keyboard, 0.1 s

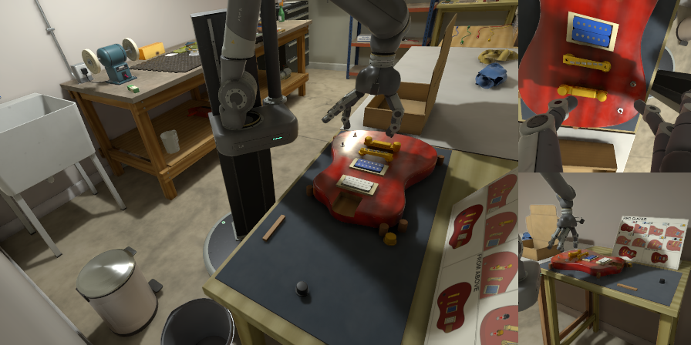R 284 415 776, -7 100 -2, -89 -5 45, 101, tips 0 -61 179, 30 125 157, 0 64 180, -30 125 157. Base. Camera 1386, -7 58 81, 99 11 0

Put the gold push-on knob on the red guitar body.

> z51
